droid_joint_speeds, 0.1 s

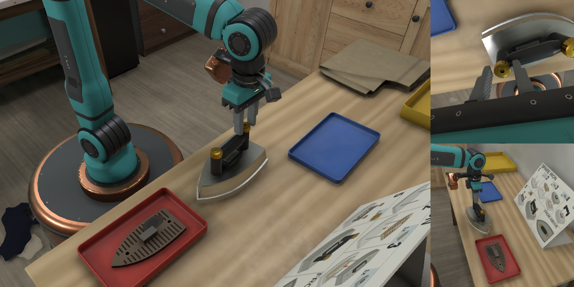R joints -13 -6 110 0 76 -168, 579 123 120, 0 0 -100, 2 -100 0, 35. Camera 1006 -390 668, -53 51 -68, 70 71 -1

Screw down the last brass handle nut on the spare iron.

[0.00, 0.00, 0.00, 0.00, 0.00, 0.00, 0.68]
